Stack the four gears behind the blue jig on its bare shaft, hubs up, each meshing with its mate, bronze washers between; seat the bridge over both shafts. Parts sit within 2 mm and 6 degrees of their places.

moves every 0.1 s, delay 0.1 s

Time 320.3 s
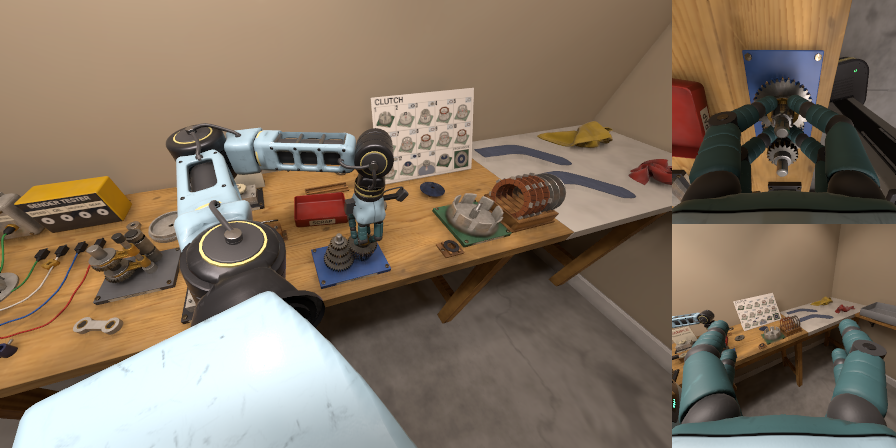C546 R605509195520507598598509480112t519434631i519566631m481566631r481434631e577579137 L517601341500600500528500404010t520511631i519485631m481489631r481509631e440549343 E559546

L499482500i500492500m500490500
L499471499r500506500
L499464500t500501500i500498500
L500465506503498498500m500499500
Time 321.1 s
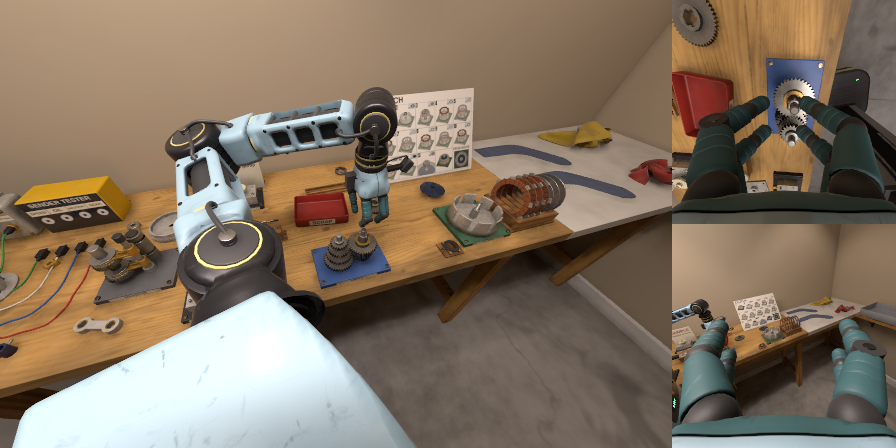C546 R605509195520507598598509480112t519434631i519566631m481566631r481434631e577579137 L518585347505599509532507406029t519523631i519477631m481477631r481522631e441548344 E559546

L507499542518491488500
L507504543518491487500
L507508543518491487500
L507513542518492487500
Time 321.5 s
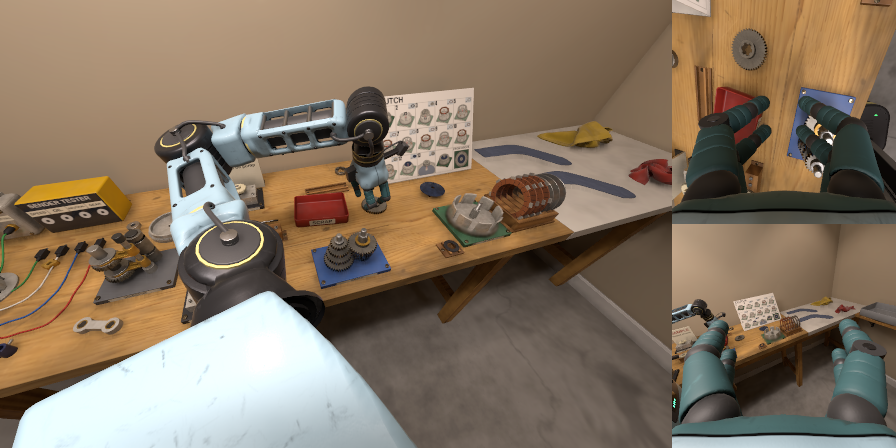C546 R605509195520507598598509480112t519434631i519566631m481566631r481434631e577579137 L521585362516594530544520412029t519523631i519477631m481477631r481522631e438548342 E559546

L508518541518492486500
L507524539517492486500
L506528535516493486500
L504530527514494487500
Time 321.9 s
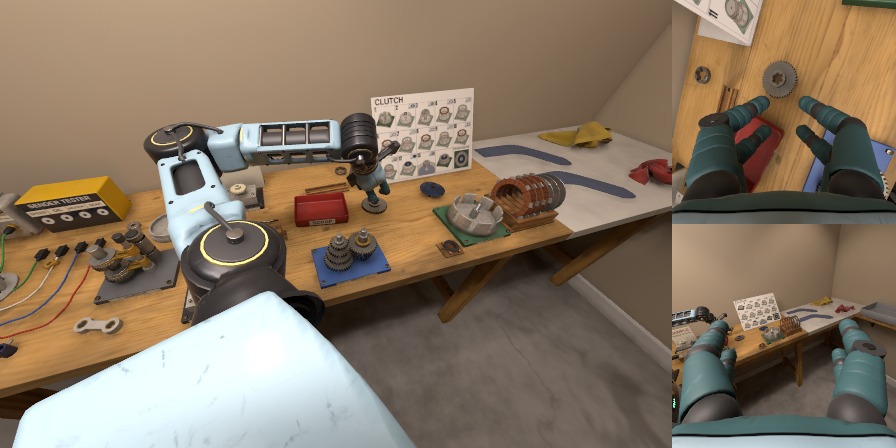C546 R605509195520507598598509480112t519434631i519566631m481566631r481434631e578579137 L524591376525583549556529423029t519523631i519477631m481477631r481522631e434547340 E559546

L503531519512496489500
L501527510509497492500
L500522504506499495500
L499514500503500497500
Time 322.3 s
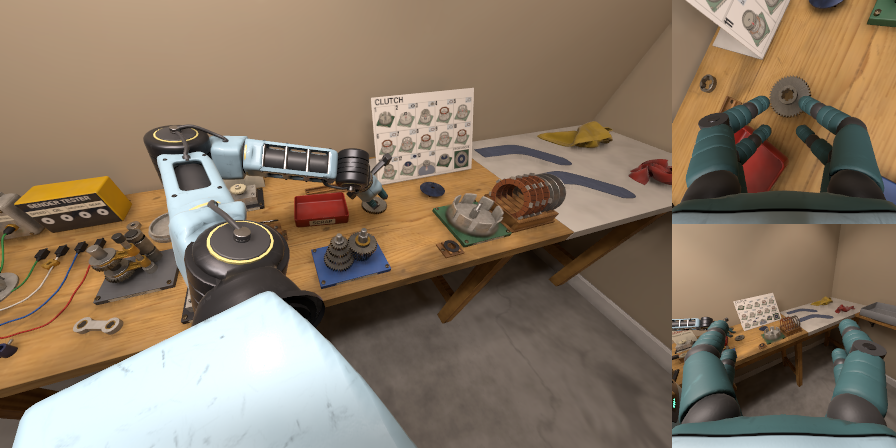C546 R605509195520507598598509480112t519434631i519566631m481566631r481434631e578579137 L526601383531573561564532430029t519523631i519477631m481477631r481522631e434547339 E559546

L499506499501500498500
hold
hold
hold
L502501504498500502500
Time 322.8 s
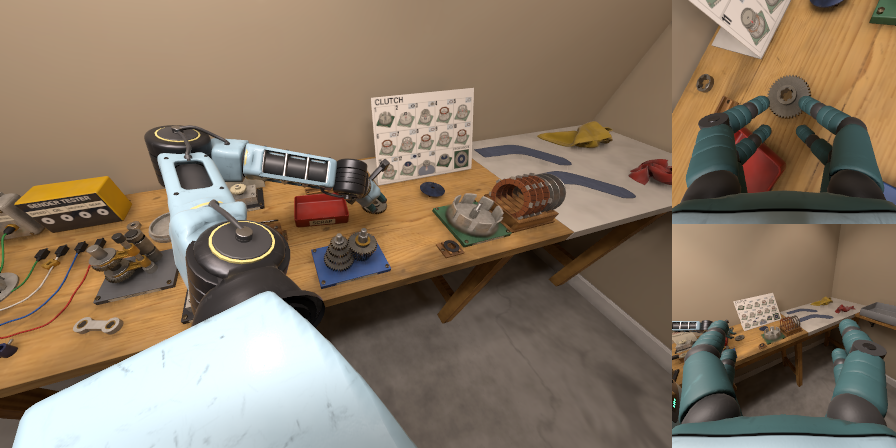C546 R605509195520507598598509480112t519434631i519566631m481566631r481434631e578579137 L526603383533571562565531430029t519523631i519477631m481477631r481522631e434547339 E559546

L504503508494500503500
L506504513490500505500
L507505515486500507500
L508506517482500509500
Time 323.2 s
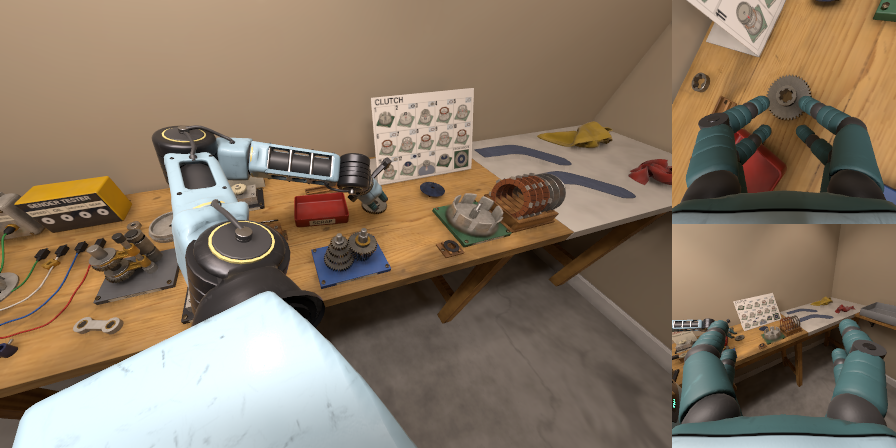C546 R605509195520507598598509480112t519434631i519566631m481566631r481434631e578579137 L527605386530575558564529429029t519523631i519477631m481477631r481522631e436548341 E559546

L509507516480500510500
L509507516479499511500
L509507514479499511500
L507508513479500511500
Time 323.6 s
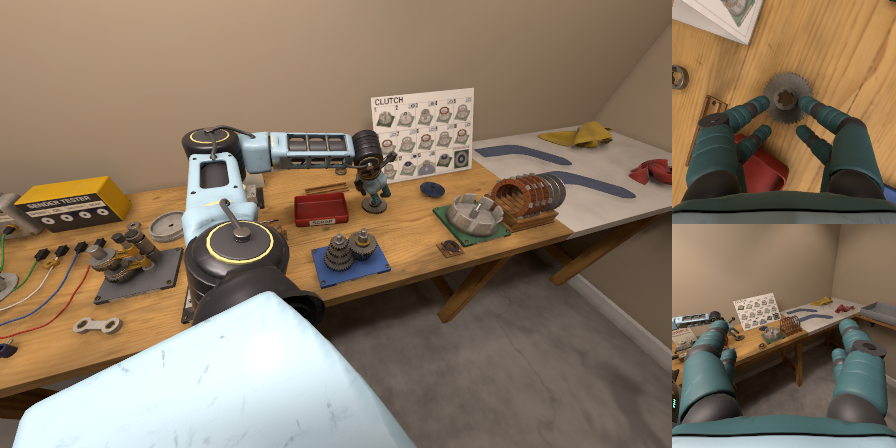C546 R605509195520507598598509480112t519434631i519566631m481566631r481434631e577579137 L530607391521589540561520423029t519523631i519477631m481477631r481522631e446551346 E559546

L507508512479500510500e542505513
L506510511480500510500
L505510509482499510500
L503513506486499508500
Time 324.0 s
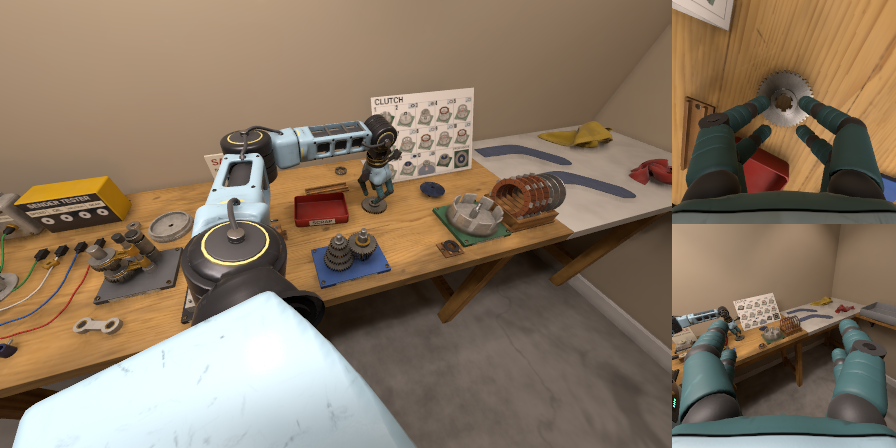C546 R605508195520507598598509480112t519434631i519566631m481566631r481434631e577579137 L532611395508598515559507420029t519523631i519477631m481477631r481522631e460554351 E559546

L501515503489500506500
L499517501
L499516500
L499511499
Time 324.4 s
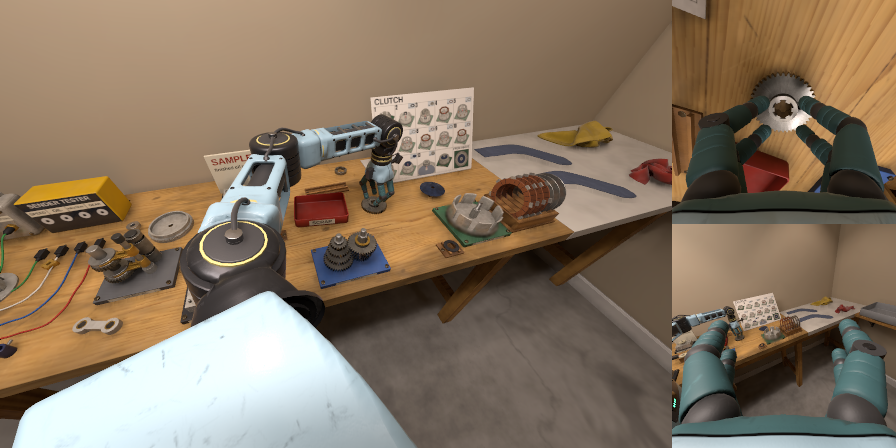C546 R605508195520507598598509480112t519434631i519566631m481566631r481434631e577579136 L533616397500600500559500419029t519523631i519477631m481477631r481522631e470556352 E559546

L499505499
hold
hold
hold
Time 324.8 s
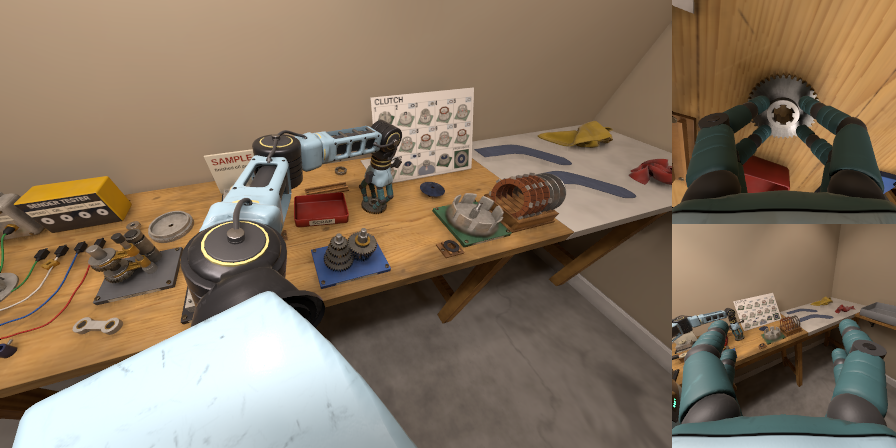C546 R605508195520507598598509480112t519434631i519566631m481566631r481434631e577579136 L533619397500600500559500419029t519523631i519477631m481477631r481522631e471557352 E559546

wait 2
L500500500t500495500i500505500m500504500r500496500
L500500501
Lt500495500i500505500m500504500r500496500
Lt500495500i500505500m500504500r500496500
Lt500495500i500505500m500504500r500496500
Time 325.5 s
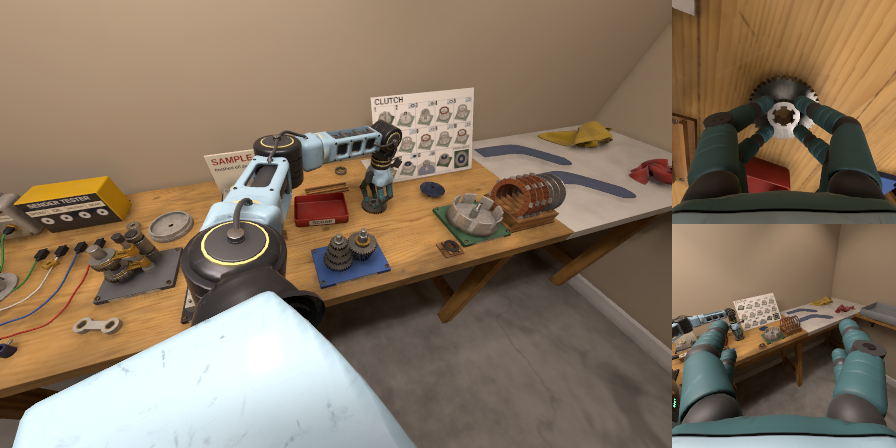C546 R605508195520507598598509480112t519434631i519566631m481566631r481434631e577579136 L533619397500600500559500419019t519518631i519482631m481481631r481519631e471557352 E559546

Lt500495500i500505500m500504500r500496500
Lt500498499i500503499m500503499r500497499
Lt500496498i500508497m500508497r500493497
L499501500t500493497i500511496m500510496r500490496
Lt500493498i500511496m500510497r500490497
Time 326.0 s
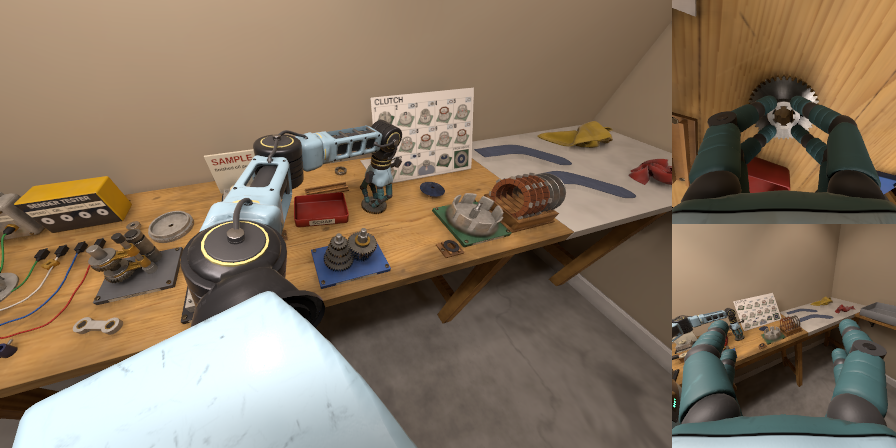C546 R605508195520507598598509480112t519434631i519566631m481566631r481434631e577579137 L533619397500600500559500419012t519514631i519486631m481484630r481515630e471557352 E559546

Lt500494498i500509496m500509497r500491497
Lt500494498i500511496m500510497r500489497
Lt499493498m500511496r500488496
Lt499493497i500513495m500513495r500487495
Lt499492497i500514494m500514494r500486494
L499500500t499491496i500516493m500515493r500485493
L499493499i500517492m500517493r500484493
L499482499
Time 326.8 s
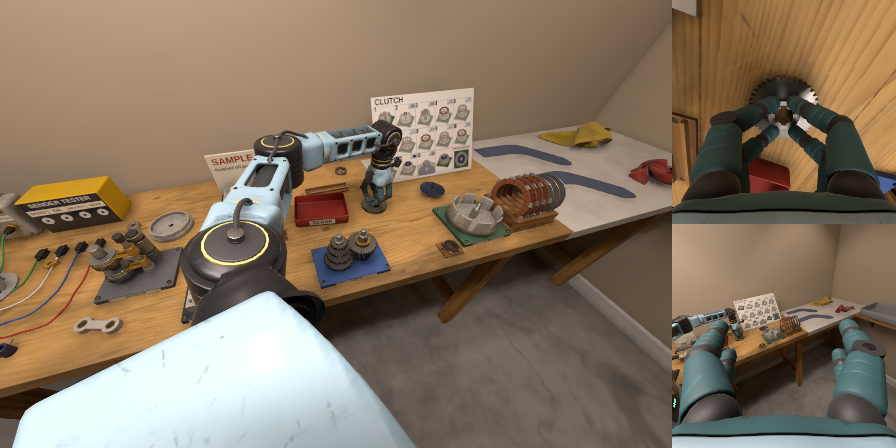C546 R605508195520507598598509480112t519434631i519566631m481566631r481434631e577579137 L533619397500600500559500419006t519510630i519488630m481487630r481513630e472557352 E559546

L498465496t499492496i500515493m500515493r500485493
L497451492t499490495i500517492m500516492r500483492
L495440483500502500500
L492437475500504500500
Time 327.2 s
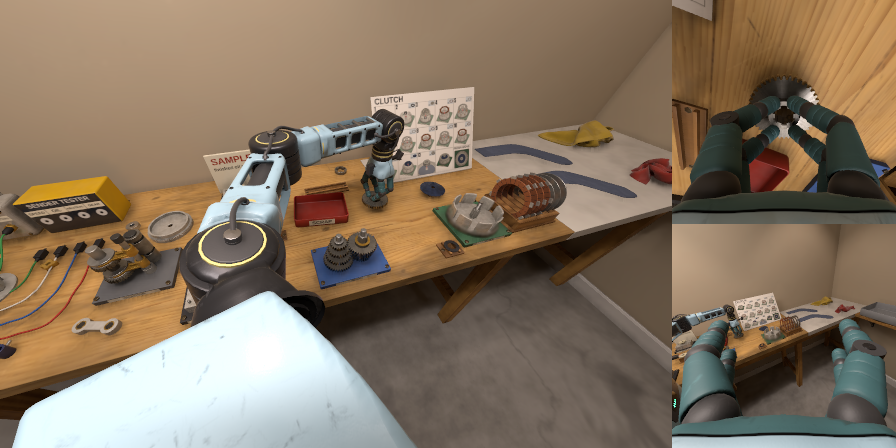C546 R604508195520507598598509480112t519434631i519566631m481566631r481434631e577579136 L532610396500600500559500419006t519510630i519488630m481487630r481513630e469554351 E559546

L489440464500507500500
L486447455499508500500
L484456447499509500500
L482464441499509500500
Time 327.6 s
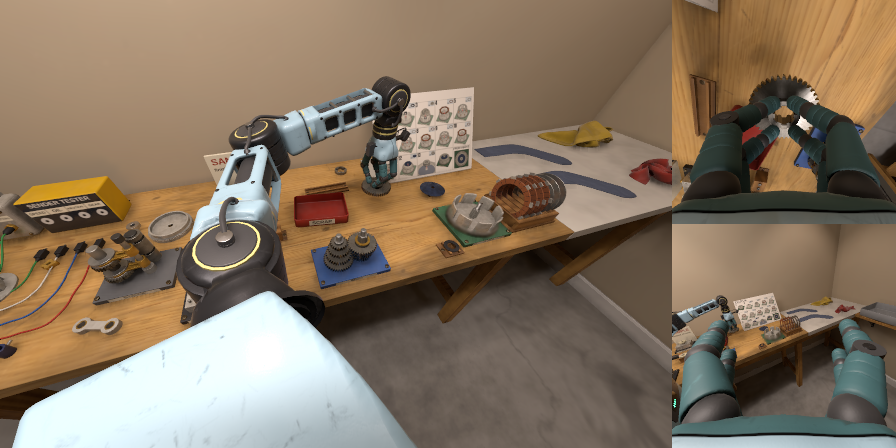C546 R604508195520507598598509480112t519434631i519566631m481566631r481434631e577579136 L530590386500600500554500416006t519510630i519488630m481487630r481513630e462550351 E559546

L481473436500510500500
L480482434499510500500
L480491433499511501500
L481498436499511501500
